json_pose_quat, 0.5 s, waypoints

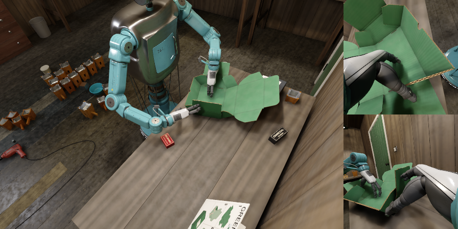R 445 -200 913, -11 88 -46, 85 33 42, 96, tips 15 -11 123, 21 103 125, 4 105 126. L 414 75 838, -22 26 -94, -53 78 34, 96, tips 15 12 123, 21 -105 124, 3 -121 121. Base. Camera 876 -799 1804, -43 45 -79, 79 60 -9
{"right": {"position": [0.445, -0.200, 0.913], "rotation": [0.294, -0.392, -0.760, -0.428], "gripper": 0.096, "thumb": [0.015, -0.011, 0.123], "index": [0.021, 0.103, 0.125], "middle": [0.004, 0.105, 0.126]}, "left": {"position": [0.414, 0.075, 0.838], "rotation": [0.068, 0.291, -0.941, -0.159], "gripper": 0.096, "thumb": [0.015, 0.012, 0.123], "index": [0.021, -0.105, 0.124], "middle": [0.003, -0.121, 0.121]}, "base": [0.000, 0.000, 0.000]}

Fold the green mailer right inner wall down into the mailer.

{"right": {"position": [0.428, -0.166, 0.892], "rotation": [0.227, -0.469, -0.699, -0.490], "gripper": 0.095, "index": [0.021, 0.106, 0.124]}, "left": {"position": [0.409, 0.081, 0.830], "rotation": [0.081, 0.288, -0.937, -0.183], "thumb": [0.015, 0.011, 0.123], "index": [0.022, -0.106, 0.124], "middle": [0.005, -0.094, 0.128]}}
